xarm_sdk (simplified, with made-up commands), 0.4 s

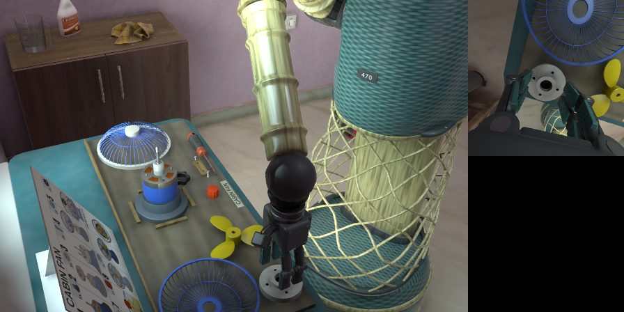R 786 166 75, 0 -1 -100, -34 -94 1, 60. Camera 1384 551 864, -61 -53 -59, -66 75 2
arm.set_servo_cartesian([786.0, 166.3, 74.7, 179.7, 0.0, -19.9])
arm.set_gripper_position(458)

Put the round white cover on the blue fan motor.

arm.set_servo_cartesian([779.7, 167.2, 51.0, 179.7, 0.0, -20.7])
